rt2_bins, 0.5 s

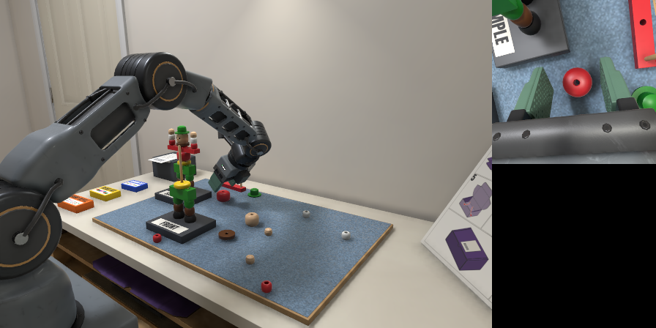R 633 136 69, 5 67 -74, 100 -7 1, 56. Base. Camera -64 -521 382, 75 61 -26, 63 -78 -2

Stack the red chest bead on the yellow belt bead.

0 127 128 105 128 128 128 161 128 128 128
